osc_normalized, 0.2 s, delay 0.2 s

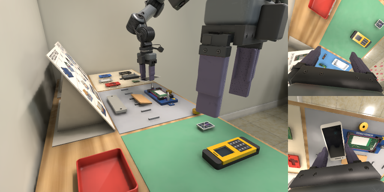R 275 -279 78, 0 0 -100, -15 99 0, 54. L 549 327 216, 5 -3 -100, -98 -18 -4, 94. Base. Camera 776 464 311, -50 -79 -35, -83 55 -5

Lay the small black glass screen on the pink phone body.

[0.005, 0.087, -0.001, 0.001, 0.000, 0.222, 0.07, 0.000, 0.000, 0.000, 0.000, 0.000, 0.000, -1.00, 0.000, 0.000, 0.000]
